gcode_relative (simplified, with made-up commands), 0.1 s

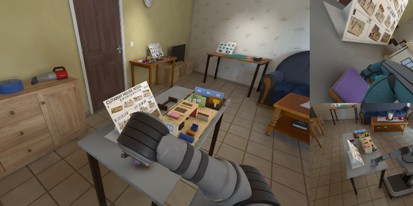R 480 -142 10, 0 0 -100, 50 -86 0, 51, tips 13 7 104, 20 70 105, 5 70 105. Base. Camera 105 294 637, 51 -73 -46, -81 -59 2

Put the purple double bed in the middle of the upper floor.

G91 G1 X-0.3 Y-0.1 Z8.0 A0.0 B0.0 C0.0 S36.1
